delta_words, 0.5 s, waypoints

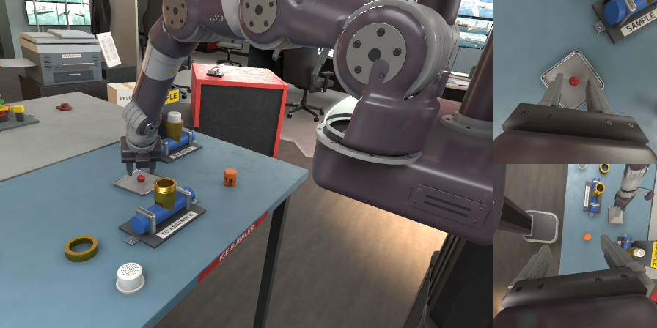R 134 124 840, -32 88 -35, -93 -23 27, 94. L -238 439 811, -18 84 51, 95 0 33, 44. Base. Camera 490, 5 44 90, 99 -11 0

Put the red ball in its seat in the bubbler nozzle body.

R right 0 L left 4 down 25 away 12 B500500500
